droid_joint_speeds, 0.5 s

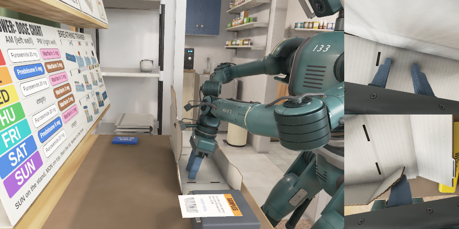R joints 69 50 -88 119 72 -75 70, 381 -144 39, 6 16 -99, 1 -99 -16, 0. L joints 71 26 -90 100 57 -81 77, 471 64 26, 27 0 -96, 0 -100 0, 40. Torso joints 378. Base. Camera 596 795 387, -8 -97 -24, -100 7 3

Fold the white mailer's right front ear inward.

[0.05, -0.33, 0.06, -0.49, 0.37, -0.03, -0.20, 1.00, 0.00, 0.00, 0.00, 0.00, 0.00, 0.00, 0.00, 0.64, 0.002, 0.000, 0.000, 0.000]
